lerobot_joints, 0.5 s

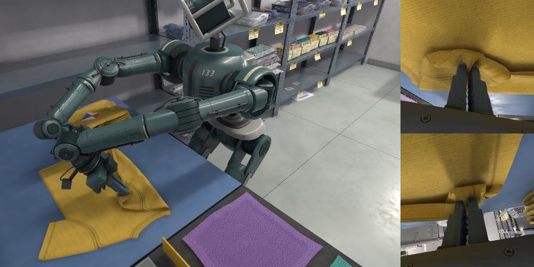R joints 98 5 -130 41 149 -115 29, 469 -123 831, -74 0 -67, 0 -100 0, 5. L joints 98 0 -119 37 -61 110 2, 529 124 832, -44 26 -86, -50 -87 -1, 5. Torso joints 247. Base. Camera 744 698 1416, -56 -61 -56, -74 68 0
{"right_j1.pos": 98.1, "right_j2.pos": 5.0, "right_j3.pos": -130.4, "right_j4.pos": 41.3, "right_j5.pos": 148.6, "right_j6.pos": -114.7, "right_j7.pos": 28.7, "right_grip.pos": 4, "left_j1.pos": 97.8, "left_j2.pos": 0.1, "left_j3.pos": -118.9, "left_j4.pos": 36.6, "left_j5.pos": -61.1, "left_j6.pos": 110.5, "left_j7.pos": 2.0, "left_grip.pos": 4, "t1.pos": 247.1, "forward.pos": 0.0, "left.pos": 0.0, "turn_left.pos": 0.0}

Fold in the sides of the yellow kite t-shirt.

{"right_j1.pos": 98.1, "right_j2.pos": 5.0, "right_j3.pos": -130.4, "right_j4.pos": 41.3, "right_j5.pos": 148.6, "right_j6.pos": -114.7, "right_j7.pos": 28.7, "right_grip.pos": 6, "left_j1.pos": 100.6, "left_j2.pos": 3.8, "left_j3.pos": -117.6, "left_j4.pos": 43.7, "left_j5.pos": -59.3, "left_j6.pos": 109.8, "left_j7.pos": 7.5, "left_grip.pos": 6, "t1.pos": 247.1, "forward.pos": -0.2, "left.pos": 0.2, "turn_left.pos": 0.0}
